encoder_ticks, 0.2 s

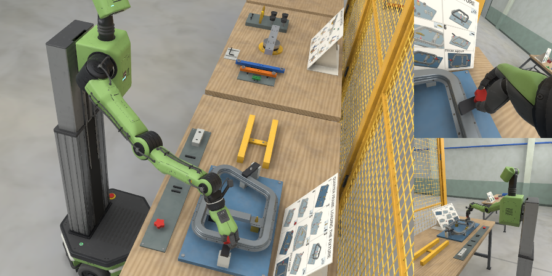R joints 56 24 35 -57 33, 716 -455 104, 11 8 -99, 69 -72 2, 28, tips 14 24 124, 24 64 125, 6 70 125, -11 43 56. Torso joints 777. Base. Camera 824 -1492 1403, -16 76 -63, 96 28 8
2688,2317,2450,1398,2422,28,14,24,124,24,64,125,6,70,125,-11,43,56,777,0,0,2048

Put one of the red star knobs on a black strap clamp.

2689,2317,2450,1397,2421,13,17,37,121,23,60,124,6,61,122,-11,43,56,777,0,0,2048
